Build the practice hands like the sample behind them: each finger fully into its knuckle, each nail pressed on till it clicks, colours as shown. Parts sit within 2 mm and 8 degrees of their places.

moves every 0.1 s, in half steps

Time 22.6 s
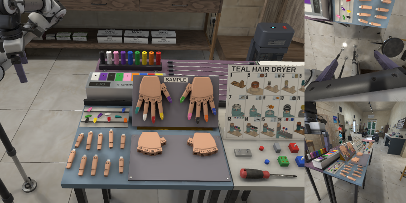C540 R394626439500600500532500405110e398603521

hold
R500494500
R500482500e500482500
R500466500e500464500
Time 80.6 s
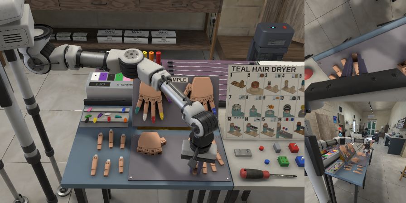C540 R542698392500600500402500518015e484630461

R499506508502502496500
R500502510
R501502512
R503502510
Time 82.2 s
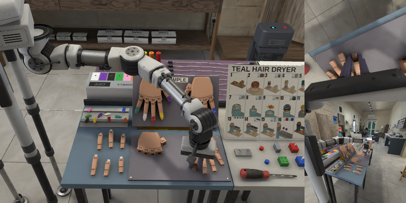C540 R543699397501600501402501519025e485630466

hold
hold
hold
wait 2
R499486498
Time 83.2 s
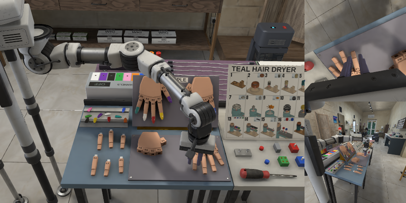C540 R540691397502600501402502519022e485625468

R411474493500496500500
R393490492500494500500e496474554
R386496490500492500500e496476541
R383502490500492500500e496480531
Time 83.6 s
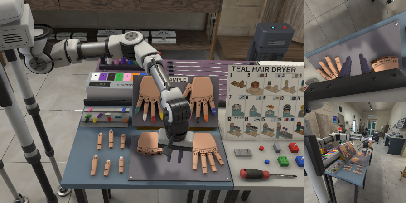C540 R520688395502600500401502515025e484620478

R382502488498492501500e496482524
R383502490500492503500e497486515
R383500490500492503500e498488507
R382500488501494502500e497484500
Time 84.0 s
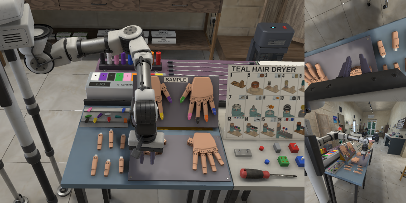C540 R496688393502600500401502510025e484616481

R382502488500494500500e498488491
R383502490500494500500e499488486
R389506491498494501500e500492480
R408514493500496503500e500496477
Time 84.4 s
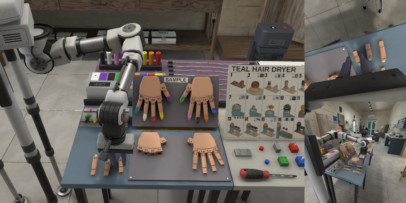C540 R472688391503600500400503506025e483613479

R434522493
R464522495
R483518498500500500500
R496510501
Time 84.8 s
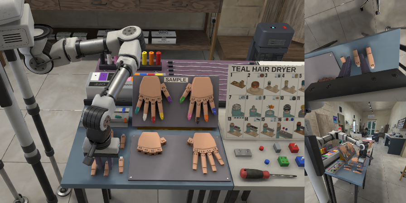C540 R463692390502600500400502505025e484615475

R500504500
hold
hold
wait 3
R501508502500498500500
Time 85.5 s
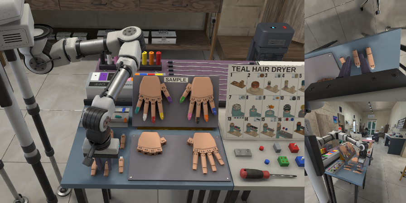C540 R463693390502600500400502505025e484615475

R501518502
R501526502
R501528502
R500526503
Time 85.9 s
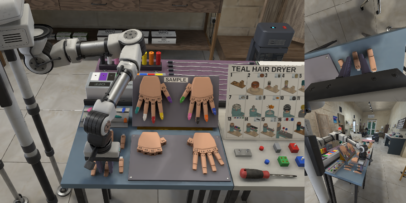C540 R463698391502600500400502504025e484618475

R500520500
R500512500
R500508500
hold
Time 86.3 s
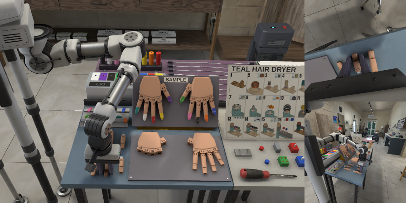C540 R463700391502600500400502504025e484620475

hold
R500500500500500500475
hold
hold
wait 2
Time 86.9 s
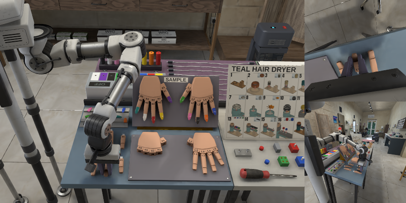C540 R463700391502600500400502504016e484620475

hold
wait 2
R500486500
R503470500e496476501
R512452503
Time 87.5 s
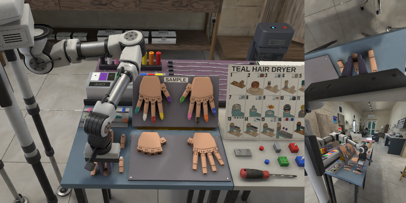C540 R463698391502600500400502504015e484618475

R528442506500504500500
R558452516501510502500
R587468524501518502500e496494541
R608486528500522500500e496502541
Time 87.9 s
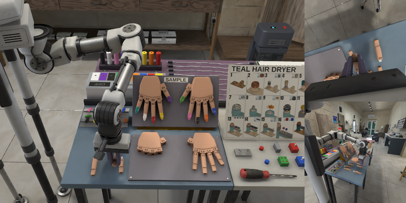C540 R474688393501600500401501511015e483614481

R615496530500524500500e497506535
R615502530500524500500e499514528
R615500530502526499500e500516520
R615500530502526499500e501518512
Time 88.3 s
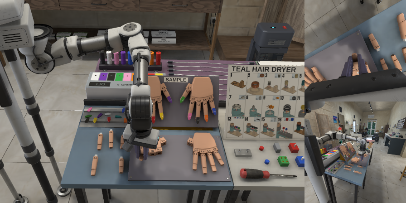C540 R498688400501600500404501528015e483617487

R613500531500526500500e502516506
R615500530500526500500e501514502
R612504529499524498500e504516492
R598514525500520497500e506522482
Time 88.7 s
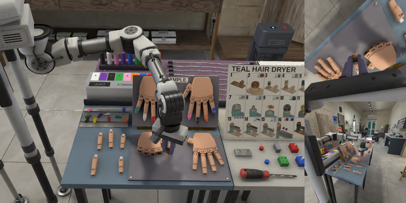C540 R521688406501600500410501544015e484620487

R582526520500514497500e505522484
R549540510
R521546507
R504536502
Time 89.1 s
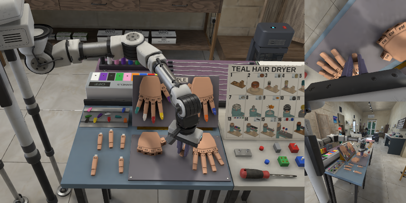C540 R532695409502600500413501550015e484625485

R502522506500500500500
R502510503
hold
hold
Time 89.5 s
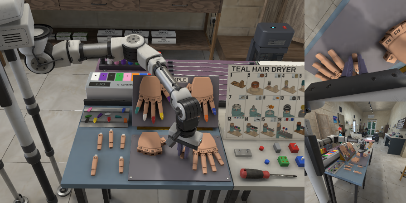C540 R533698410502600500413501550015e485627485

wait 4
R500500503
R501502504500502503500
R503504508
R506504508
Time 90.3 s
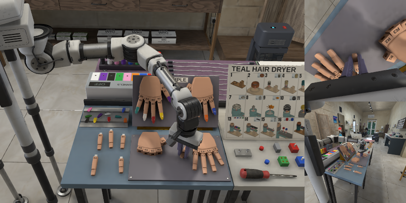C540 R533698410501600500414500550015e485628485

R505502509
R505500509
R505500509
R506500511
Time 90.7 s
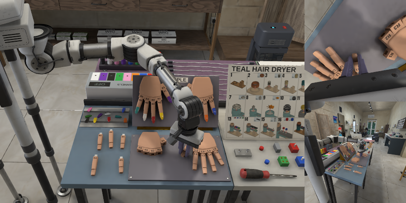C540 R534699412501600500414500551015e484628486

R506500511
R505500509
R503500508
R504500505
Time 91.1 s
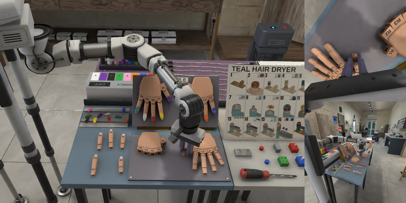C540 R535699414501600500414501551015e484628487

R502500503
hold
hold
R501500502500500500510
R500500500500500500505
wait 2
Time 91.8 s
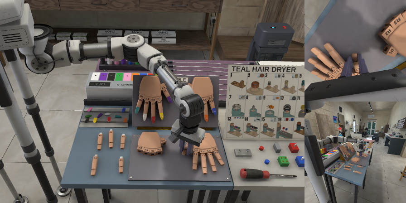C540 R535699414500600500414500551025e484628488

hold
hold
hold
hold
R500488500e498486501
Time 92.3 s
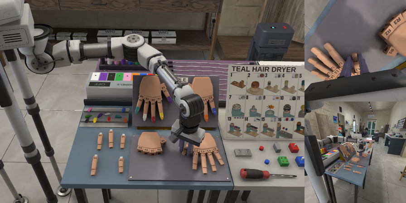C540 R535698414500600500414500551020e484628488

R499474498500500500510
R490460497
R477454493500496500500
R451460483500488500500
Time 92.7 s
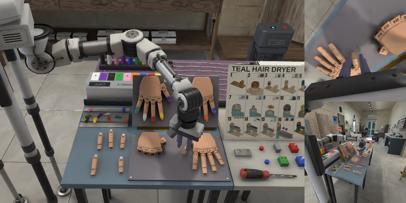C540 R532690413501600500413501549030e484624488

R423472473500478500500e494472515
R404486468500470500500e494472512
R397496466500468500493e495478509
R395500466498466501500e497482500
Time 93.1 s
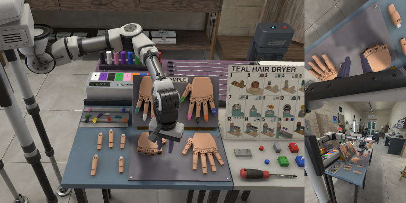C540 R513688406501600500405501530030e483619491

R396500464498466501500e498482494
R396500464500466500500
R395502463500466500500
R396504464500466500500e502488473
